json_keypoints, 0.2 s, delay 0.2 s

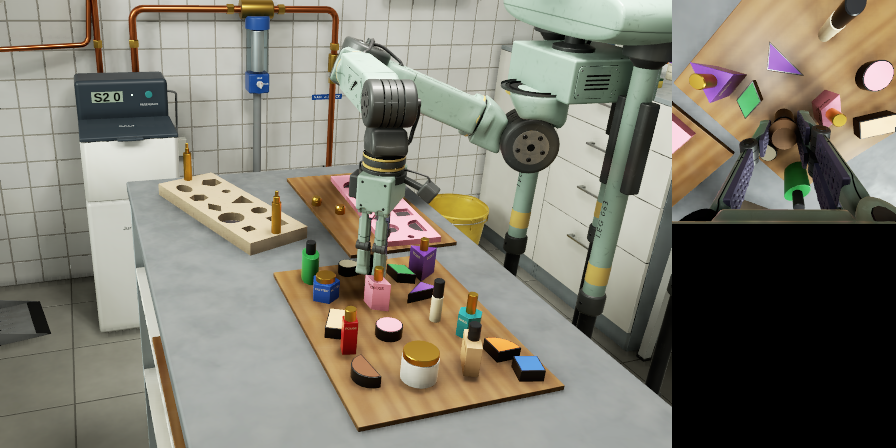R 639 234 59, 0 0 -100, 66 75 0, 33. Base. Camera 1038 1103 545, -32 -85 -41, -94 33 5
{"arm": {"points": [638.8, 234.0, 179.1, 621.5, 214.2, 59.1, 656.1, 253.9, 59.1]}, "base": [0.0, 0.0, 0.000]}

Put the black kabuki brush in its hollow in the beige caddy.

{"arm": {"points": [642.2, 225.0, 225.9, 627.5, 208.1, 105.9, 656.9, 241.9, 105.9]}}
